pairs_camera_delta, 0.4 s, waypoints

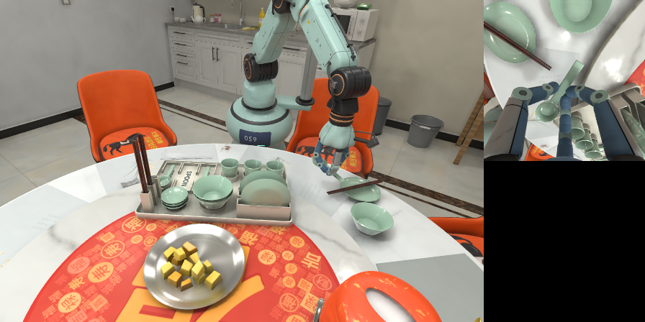R 254 25 784, -1 85 53, -90 23 -38, 10, tips 0 -18 147, 7 7 145, -8 7 144. Base. Camera 569, 2 -84 -54

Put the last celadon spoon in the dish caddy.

position x=-142 y=-22 z=+5 rotation rx=+0.1 ry=+7.9 rz=+5.7 grip=-10 thumb thumb_x=+0 thumb_y=+10 thumb_z=-4 index index_x=-4 index_y=-7 index_z=-4 middle middle_x=+4 middle_y=-5 middle_z=-3 | base forward=+0 left=+0 turn_left=+0.0
